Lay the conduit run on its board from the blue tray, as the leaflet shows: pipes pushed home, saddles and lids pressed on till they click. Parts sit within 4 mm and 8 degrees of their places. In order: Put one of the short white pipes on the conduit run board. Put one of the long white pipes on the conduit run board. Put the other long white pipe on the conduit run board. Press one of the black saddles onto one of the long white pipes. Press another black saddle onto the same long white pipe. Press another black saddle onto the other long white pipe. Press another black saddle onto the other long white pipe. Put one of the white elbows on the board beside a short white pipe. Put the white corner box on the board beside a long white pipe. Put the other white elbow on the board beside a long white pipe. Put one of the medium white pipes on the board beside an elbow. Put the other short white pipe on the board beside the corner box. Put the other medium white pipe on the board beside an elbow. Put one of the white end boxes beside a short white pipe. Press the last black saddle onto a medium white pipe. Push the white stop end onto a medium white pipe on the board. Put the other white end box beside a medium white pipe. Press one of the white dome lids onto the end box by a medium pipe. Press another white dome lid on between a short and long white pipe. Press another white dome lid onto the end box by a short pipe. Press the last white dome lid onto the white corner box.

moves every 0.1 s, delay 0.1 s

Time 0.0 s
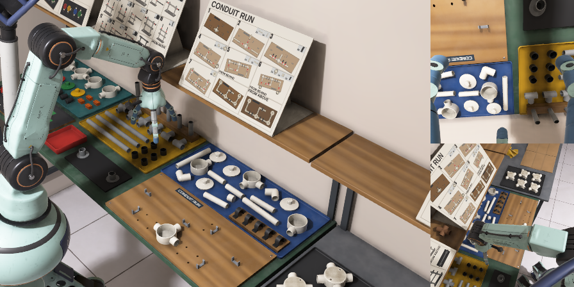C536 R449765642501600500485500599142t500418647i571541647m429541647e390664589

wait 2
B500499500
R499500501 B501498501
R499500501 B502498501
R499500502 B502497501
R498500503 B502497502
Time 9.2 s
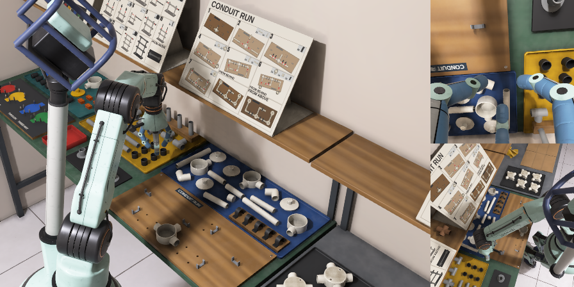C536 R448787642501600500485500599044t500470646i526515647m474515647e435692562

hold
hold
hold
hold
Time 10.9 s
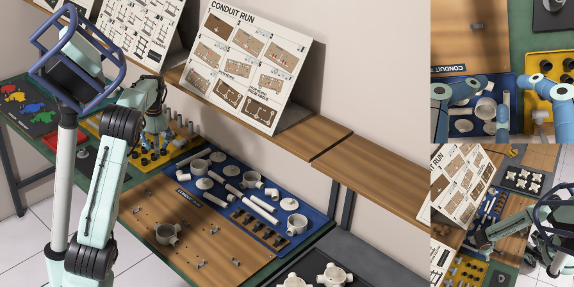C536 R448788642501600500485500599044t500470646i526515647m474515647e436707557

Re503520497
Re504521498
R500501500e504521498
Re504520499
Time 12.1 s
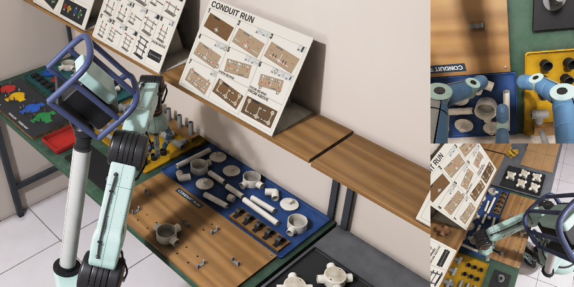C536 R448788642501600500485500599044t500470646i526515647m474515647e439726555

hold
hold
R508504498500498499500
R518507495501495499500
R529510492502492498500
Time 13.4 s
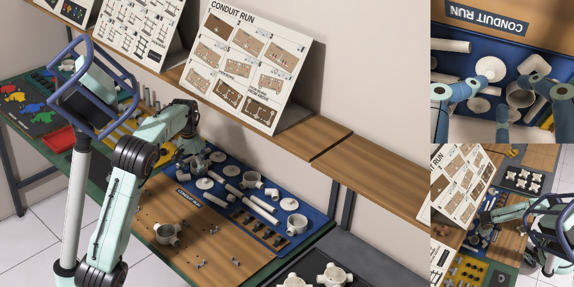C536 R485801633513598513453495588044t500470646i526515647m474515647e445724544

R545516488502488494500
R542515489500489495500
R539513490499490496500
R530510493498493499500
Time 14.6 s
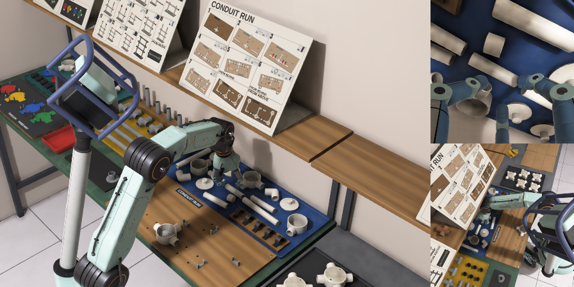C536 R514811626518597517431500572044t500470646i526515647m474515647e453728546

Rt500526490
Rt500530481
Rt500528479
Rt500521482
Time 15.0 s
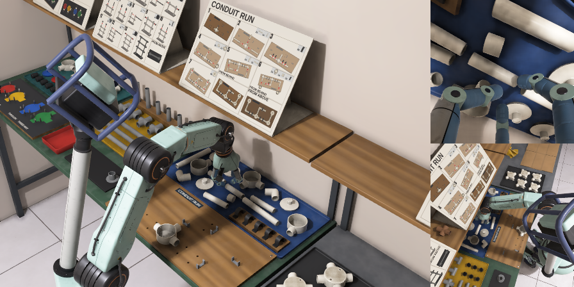C536 R514811626518597517431500572026t500497637i526515647m474515647e453728546

Rt500517485
Rt500514487
Rt500508488
hold
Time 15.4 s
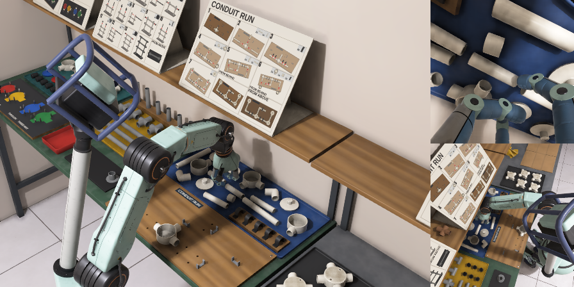C536 R514811626518597517431500572040t500523616i526515647m474515647e453728546

Rt500500495
Rt500500496
Rt500500496
R500500500500500501500t500500497
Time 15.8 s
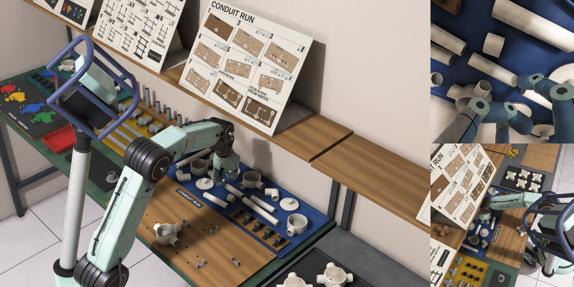C536 R514811626518597517431500572042t500526606i526515647m474515647e453728546

R501502500496500504500
R502505499493500507500
R503509500491500510500
R503511499490500510500t500500501
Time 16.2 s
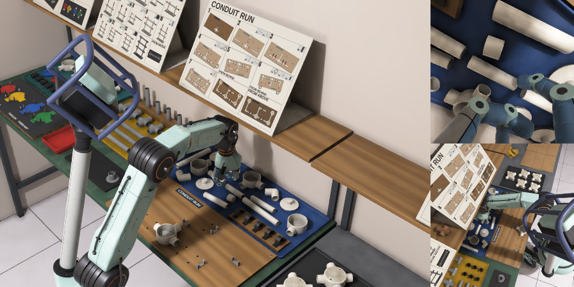C536 R514813625511599510431500572042t500526604i526515647m474515647e456730549

R502515500493500508500
R501516500496500505500t500500501
R500510500498500502500t500500502
R500504500
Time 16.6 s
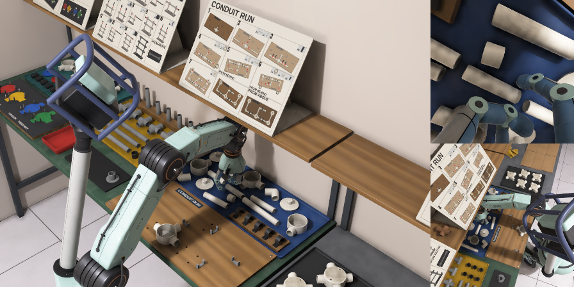C536 R515819625500600501431499572042t500526605i526515647m474515647e462737557

Rt500500502
hold
Ri492495500m508495500
Ri491495501m509495501
Ri490494501m510494501
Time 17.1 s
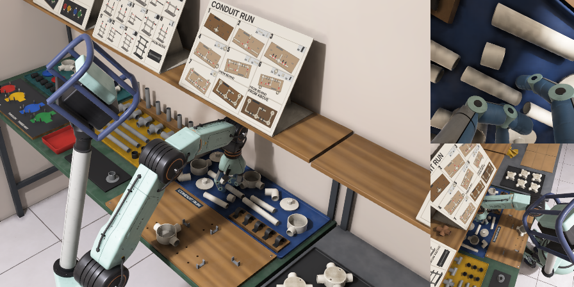C536 R515819625500600501431500572037t500527607i523513647m477513647e462737557

Ri491495499m509495499
Ri493496499m507496499
Ri492496498m508496498
Ri489495497m511495497
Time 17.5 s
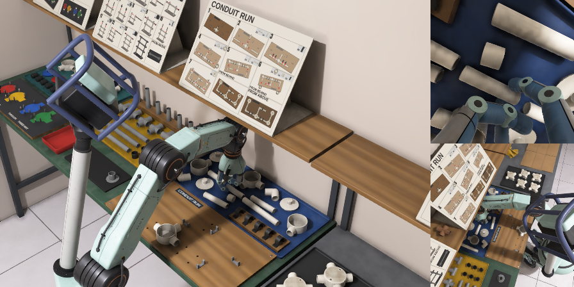C536 R515819625500600501431500572026t500526607i516508648m484508648e462737557

Ri485495495m515495495
Ri482495493m518495493
Ri480497490m520497490
Ri479499490m521499490
hold
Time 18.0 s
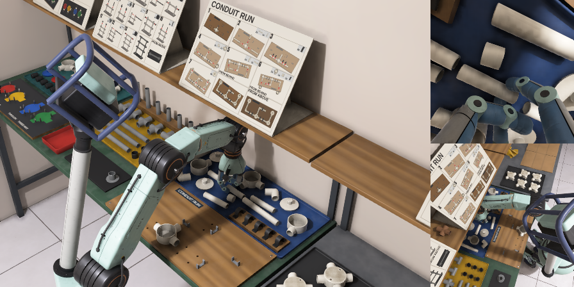C536 R515819625500600501431500572023t500527607i515505648m485505648e462737557

hold
R499492499504500495500
R498484498509501490500
R495478494513504487500
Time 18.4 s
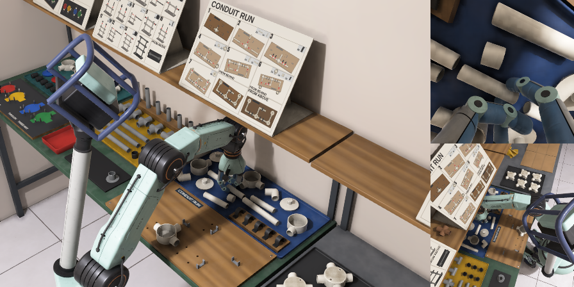C536 R515818625503600503431500572023t500527607i515506648m485506648e461736555

R492477490515509487500
R485481483512518494500
R479488476508527502500
R476493472505532507500
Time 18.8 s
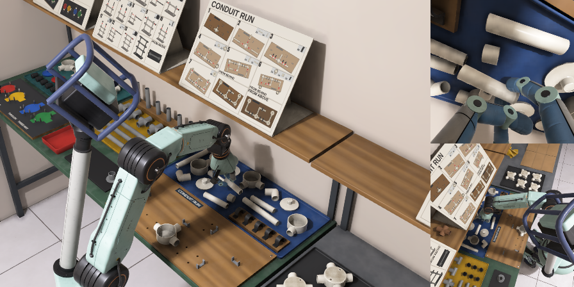C536 R511809621520596520442495582023t500527607i515506648m485506648e449725540

R475494471503533510500
R475495471502534511500
R474495470502535510500
R474495469504535508500
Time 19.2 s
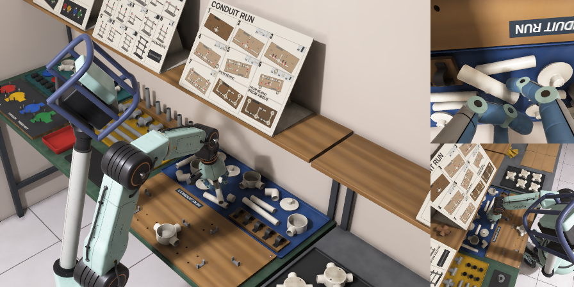C536 R501806608518597517489485598023t500527607i515506648m485506648e441720529

R474496469506535505500
R474496470508535504500
R474496470509533503500
R478500474508528502500
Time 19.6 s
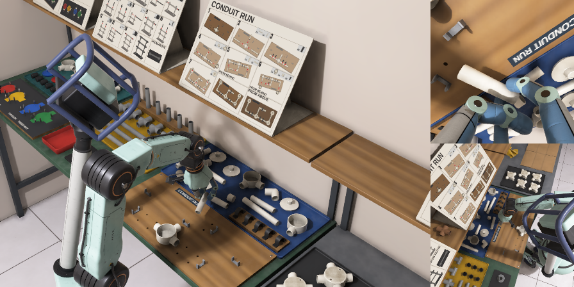C536 R489804595518597518542476588023t500526607i515506648m485506648e431717515

R483505480507522502500
R490513488505514502500
R496517495502506501500
R499512499500502500500
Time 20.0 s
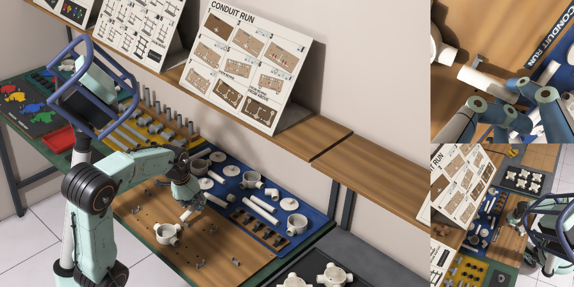C536 R482806586522595522568469566023t500527607i515506648m485506648e423717503

hold
hold
hold
hold
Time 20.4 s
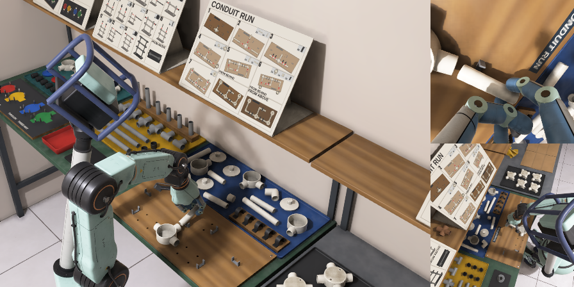C536 R482809585523595521570469565023t500527607i515506648m485506648e423717504

R499502500499500501500
R499504500499500502500
R499505500498501503500
R498505499498501503500
R497504498498500503500
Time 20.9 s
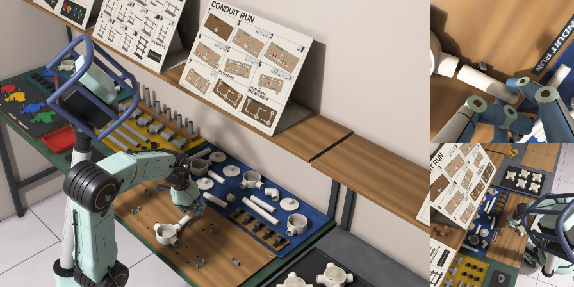C536 R481811585520596519571472565023t500527607i515506648m485506648e424717506

R497504497497500503500
R498504498495500505500
R499504499493500507500
R499504499493500507500
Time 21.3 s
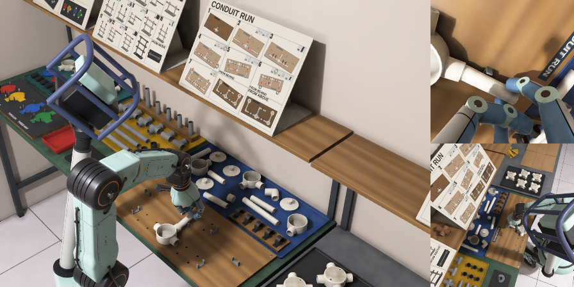C536 R480813584515598515572479566023t500527607i515506648m485506648e426717508

R498505498493500507500
R498504498494500507500
R498503498495500505500
R496503497497500504500
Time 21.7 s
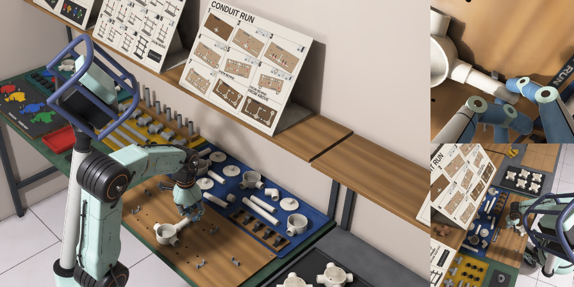C536 R479815583504600504574494567023t500526607i515506648m485507648e430717515

R496502497497500503500
R498501498498500502500
hold
hold
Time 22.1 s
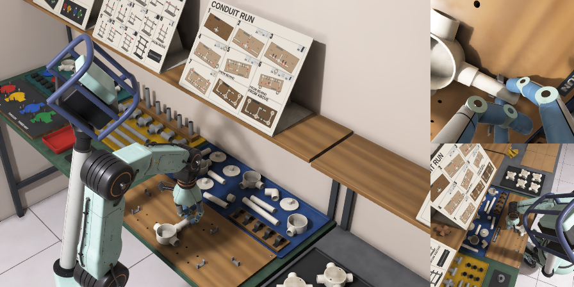C536 R478815582500600500574500567023t500527607i515506648m485507648e432717517

hold
Ri505503500m495503500
Ri510506500m490506500
Ri508505498m492505498
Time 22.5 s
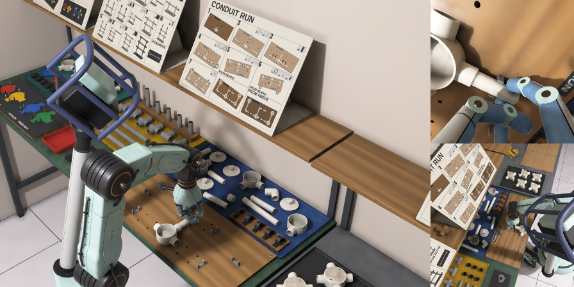C536 R478816582500600500574500567024t500526607i515507648m485507648e432717517

Ri510506499m490506499
Ri504503499m496503499
Ri502502500m499502500
Ri499501500m501500500
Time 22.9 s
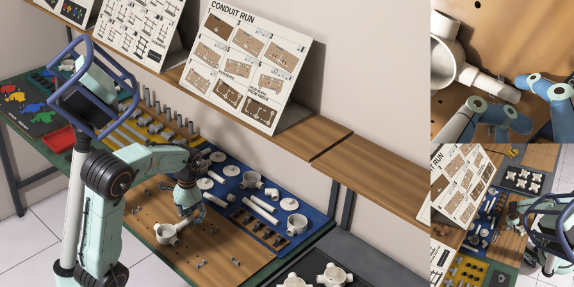C536 R478816582500600500574500567040t500527607i526513647m474514647e432717517

hold
hold
hold
R500491501500499500500t500471530
R500483503500498500500t500448539
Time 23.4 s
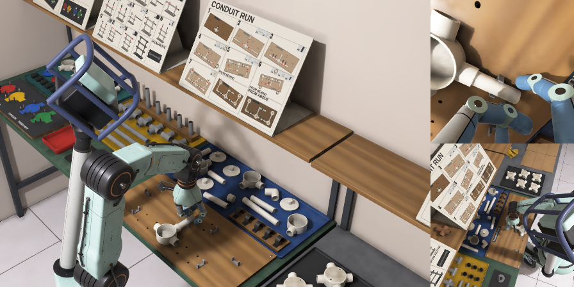C536 R478815582500600500574500567040t500527607i525514647m475514647e432717517

R500485512501494499500t500452532
R501491523501489498500t500470512
R502495536501483498500t500489503
R502497546502478497500
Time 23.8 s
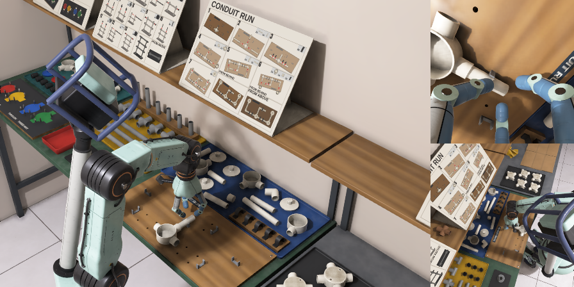C536 R478810587501600501567498574038t500476646i525514647m475514647e433717517

R502499552503474496500t500499500
R502499553503474496500t500499500
R502499554502474496500
R502499555502473495500
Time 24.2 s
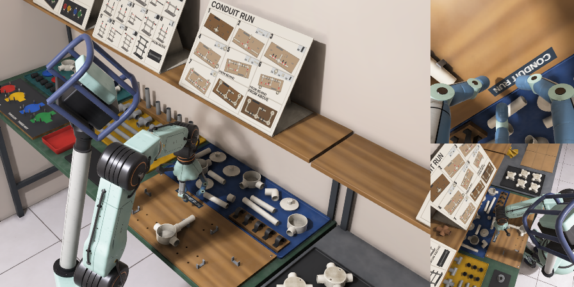C536 R478809609505600505536494593040t500473647i525514647m475514647e441720530

R502499554503473494500
R502498554503473492500
R502499554504474490500
R502500554504474489500
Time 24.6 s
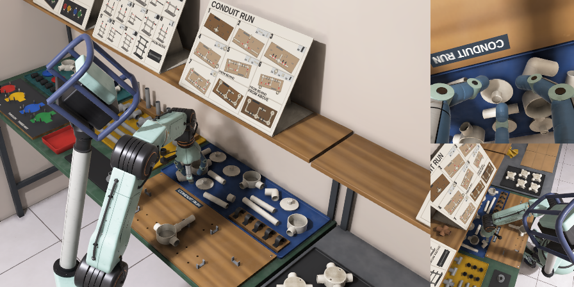C536 R479808633511599510496490599041t500472647i525514647m475514647e445725546

R502500554504474488500
R502501554503475487500
R503503551500476491500
R503505546496479495500
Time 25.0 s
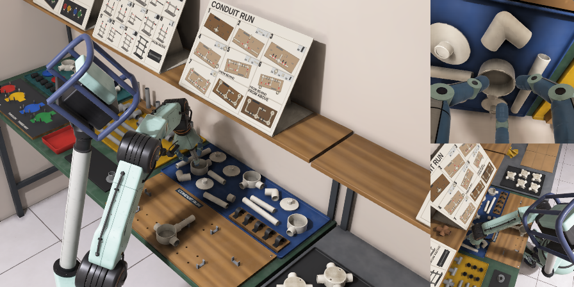C536 R480808657522595521457491590041t500472647i525514647m475514647e446731560

R503508536494484500500
R501508524494489503500
R501504511496494502500
hold
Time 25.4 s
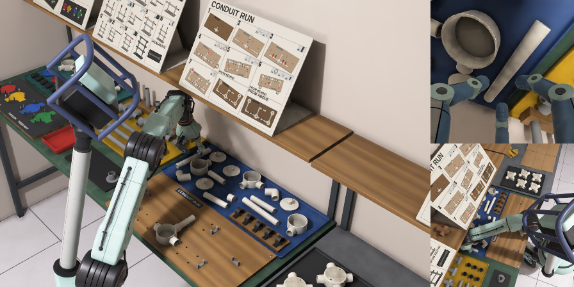C536 R480811673519597518435498576041t500472647i525514647m475514647e447744577

hold
hold
R501503501497501505500
R501506502492501509500
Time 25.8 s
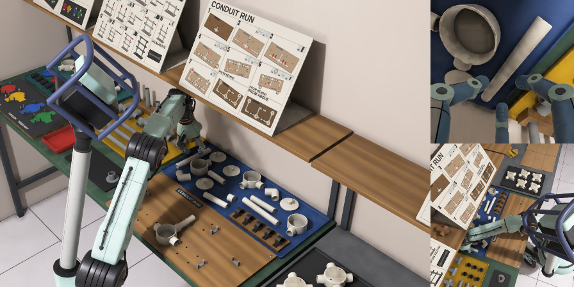C536 R481811673518597517434499575041t500472647i525514647m475514647e447745578

R502509503490501511500
R501510502490500511500
R501514500493500508500
R500517500
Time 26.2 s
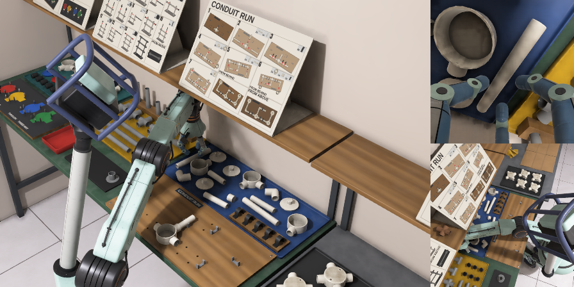C536 R481814674503600503435500576041t500472647i525514647m475514647e451760589

R499511500499500501500
R500504500
hold
hold
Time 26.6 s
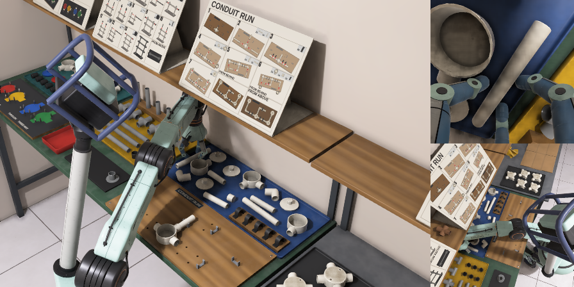C536 R481819674500600500435500576041t500472647i525514647m475514647e452763591

R500499500
R499498500
hold
R500500500
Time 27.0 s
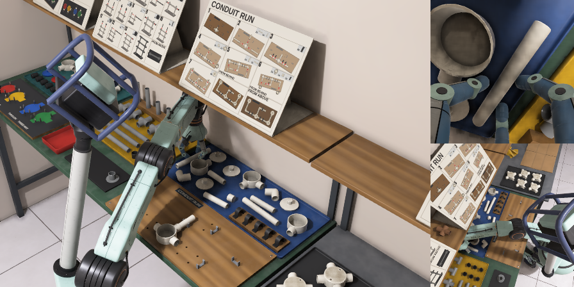C536 R480819673500600500435500576041t500472647i525514647m475514647e452763591

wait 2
Rt500506500i495497500m506497500
Rt500512500i489494500m511494500
Rt500512500i489494500m511494500
Rt500508497i490494495m510494495
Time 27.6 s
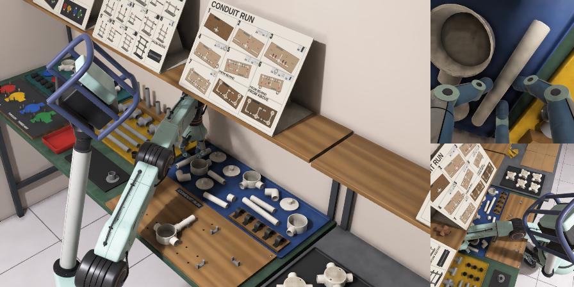C536 R481819673500600500435500576027t500479647i519511647m481511647e452763591

Rt500518489i479486485m522486485
Rt500526483i471481476m530481475
Rt500527483
Rt500528482i478482479m521481479
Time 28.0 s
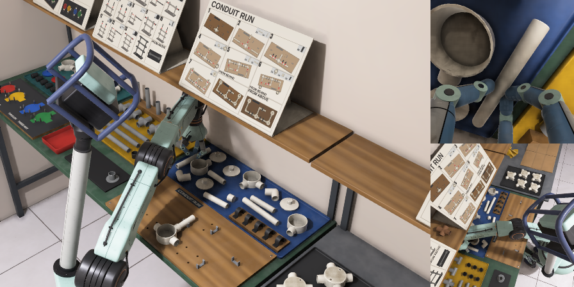C536 R481819673500600500435500576012t500481645i506510642m495510642e452763591

Rm521481478
Ri478480478
Ri478480478
R500498500501500499500
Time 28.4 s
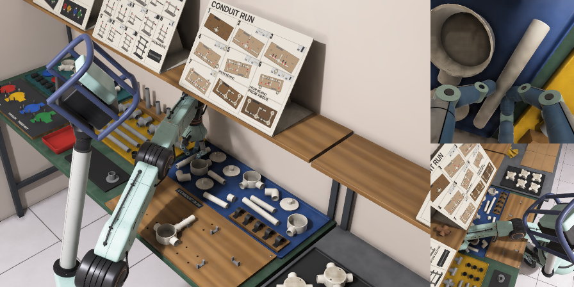C536 R481819673500600500435500576012t500482644i506511642m495511642e452763591

R500493499505500495500
R499487498509500491500
R498480498512500487500
R498477498514501484500
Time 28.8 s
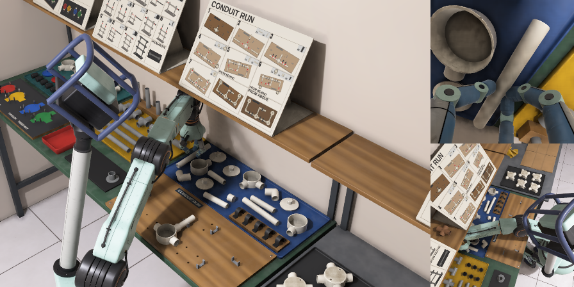C536 R481815674510599510435499576012t500482644i506511642m495511642e450754586

R498477497515501483500
R498479496515501485500
R494484490512504491500
R490490482509508497500
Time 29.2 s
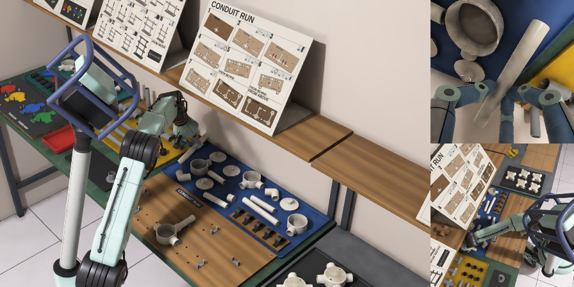C536 R480805673531590530436496577012t500482644i506511642m495511642e445737570

R486496471504513506500
R482500462500518515500
R479501456497522520500
R477502453494524522500
